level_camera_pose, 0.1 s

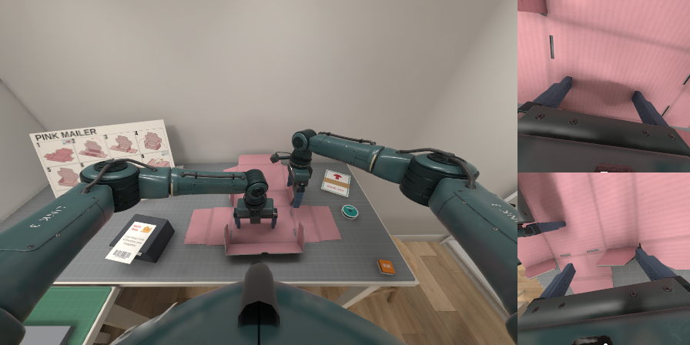R 127 485 424, -7 98 -17, -3 17 99, 110. L -10 542 329, 0 100 1, 100 0 0, 110. Base. Head 0 42. Camera 1409, 0 67 74, 100 0 0
R532621356493598483497517599110 L498635332500600501600500500110 B500500500 E500500

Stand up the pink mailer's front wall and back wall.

R532617351493597478497521598110 L497640332501600500600499500110
